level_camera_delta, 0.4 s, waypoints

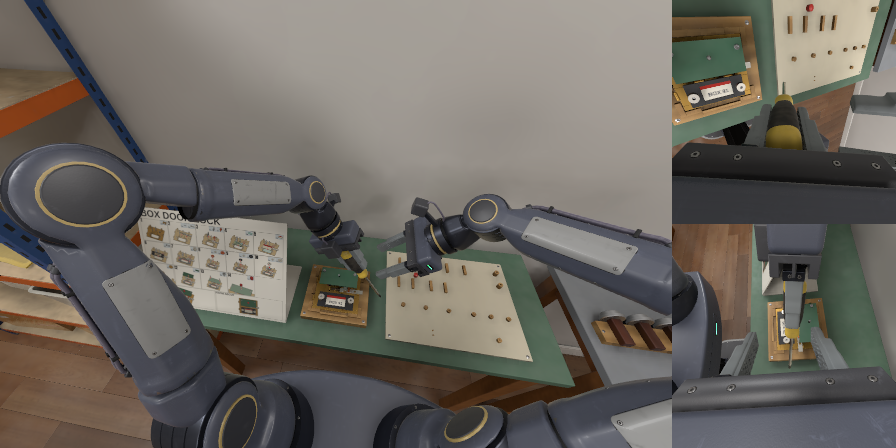R 104 466 313, -70 71 10, 14 0 99, 62. L 48 518 337, 50 85 -16, 81 -53 -25, 29. Base. Camera 1589, 0 74 67, 100 0 0

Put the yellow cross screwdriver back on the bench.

R480520502500500500500 L496508486495482482471 B500500501
